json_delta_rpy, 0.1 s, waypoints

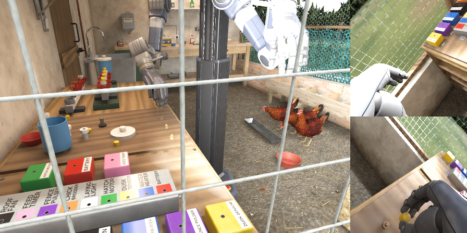R 411 149 932, 0 1 -100, 16 99 1, 10, tips 15 34 124, 24 59 125, 6 59 125, -10 40 62, -21 39 56. L 322 553 1109, 0 0 -100, -77 -64 0, 96, tips 15 12 123, 21 -106 124, 4 -106 125, -13 -107 122, -28 -104 102. Base. Camera 953 811 1221, -64 -67 -38, -72 69 -2

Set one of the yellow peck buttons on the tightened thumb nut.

{"right": {"position": {"x": 2.3, "y": -87.9, "z": 42.5}, "rotation": {"roll": 0.1, "pitch": 0.0, "yaw": -15.0}, "grip": 0.00, "thumb": {"thumb_x": 0.8, "thumb_y": 9.0, "thumb_z": -2.6}, "index": {"index_x": -1.1, "index_y": -5.4, "index_z": -1.9}, "middle": {"middle_x": -0.3, "middle_y": -4.0, "middle_z": -1.8}, "ring": {"ring_x": 0.0, "ring_y": 1.0, "ring_z": -4.0}, "little": {"little_x": 0.0, "little_y": 0.5, "little_z": -3.0}}, "left": {"position": {"x": -0.3, "y": -0.9, "z": 0.6}, "rotation": {"roll": 0.5, "pitch": 0.0, "yaw": 0.1}}, "base": {"forward": 0.2, "left": 0.1, "turn_left": 0.0}}
